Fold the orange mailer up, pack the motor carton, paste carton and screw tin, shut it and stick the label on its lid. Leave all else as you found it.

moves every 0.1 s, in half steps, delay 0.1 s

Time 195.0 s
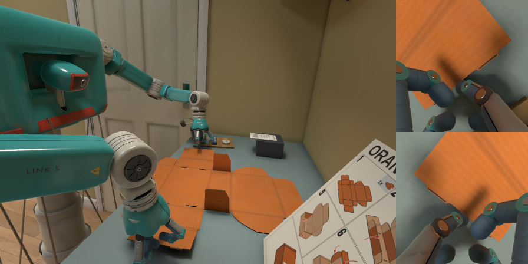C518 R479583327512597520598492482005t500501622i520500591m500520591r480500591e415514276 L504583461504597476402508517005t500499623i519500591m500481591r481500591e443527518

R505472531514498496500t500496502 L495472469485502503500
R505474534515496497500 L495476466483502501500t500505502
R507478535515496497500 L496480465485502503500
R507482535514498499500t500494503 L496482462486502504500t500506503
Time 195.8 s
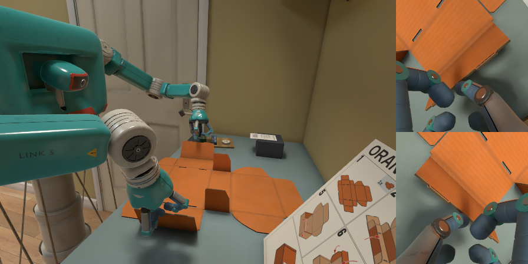C518 R481573337515591538598491483005t500502622i520500591m500520591r480500591e415513275 L502572452501591459402508517004t500499622i519500591m500481591r481500591e444527518

R505498528508498499500 L495498472490502502500t500507504
L496502486496500502500
hold
Rt500493503
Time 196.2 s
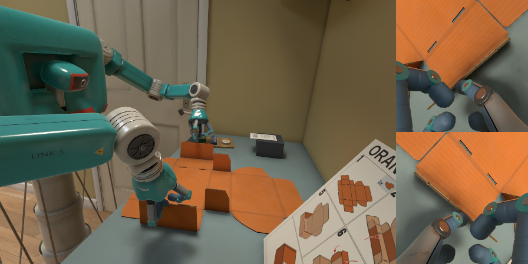C518 R482571342516589543598491482006t500501623i520500591m500520591r480500591e416515277 L501571446500589454402509517006t500500623i519500591m500481591r481500591e444528516

hold
R497504492497500500500 L499506510504500501500
R492506472492500501500 L502508528510500501500
R490510457486502504500 L505510544514498499500
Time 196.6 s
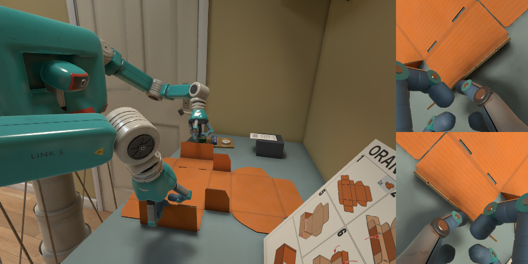C518 R482571341516589543598491482006t500500623i520500591m500520591r480500591e415514276 L501571447500589454402509517005t500500623i519500591m500481591r481500591e444528516

R489514451483502504500 L506514548515498497500
R490510454483502504500t500496502 L505512544515500497500
R493498459485502503500t500501500 L504500538515500497500t500501500
R473490482487500502500t500505498e493478486 L481490525513498498500t500496498
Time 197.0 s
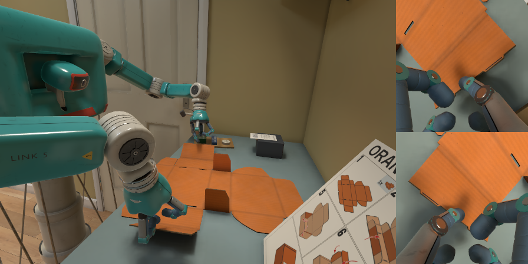C518 R480574331514594532598492482012t500494626i520500591m500520591r480500591e413512274 L503574457502593464402508517011t500505626i519500591m500481591r481500591e443526519

R437490512492500501500 L437488512510498498500t500495497
R413490530492500501500 L406488501508500499500
R405492537493500502500t500502499 L397490493507500498500
R424508542493502502500 L414508481506500500500
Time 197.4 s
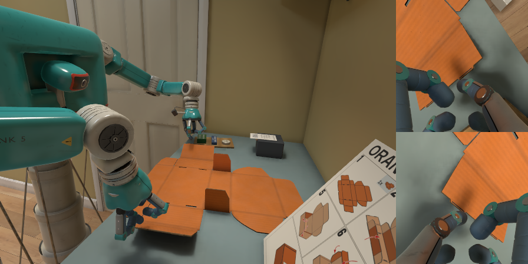C518 R468573332513596525598491483007t500499624i520500591m500520591r480500591e410509270 L492572461503596472402509517007t500501624i519500591m500481591r481500591e438524526

R451534553495502503500 L438532465506500502500
R476550558496500505500 L458550453
R491556556 L471556451504500501500
R496554541496500502500 L482552463504498501500
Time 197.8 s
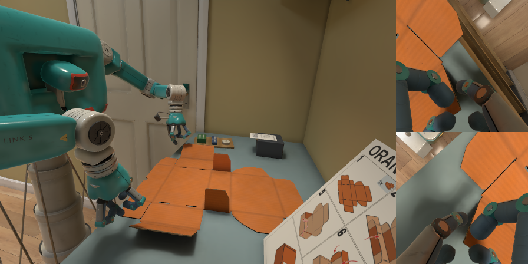C518 R457579343511597521598493482006t500500623i520500591m500520591r480500591e411515273 L477579454503597476402508517006t500500623i519500591m500481591r481500591e433529526

R496544520 L493542481
R499526504500500500500 L498528496
hold
R500502500
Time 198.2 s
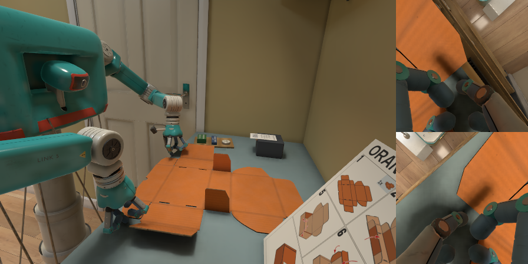C518 R456589349510598519598493482006t500501623i520500591m500520591r480500591e413522279 L475588449503598478402507517006t500500623i519500591m500481591r481500591e433534521

R501502498
Rt500498501
R502500504 L500500494t500501501
R504496514 L497498485
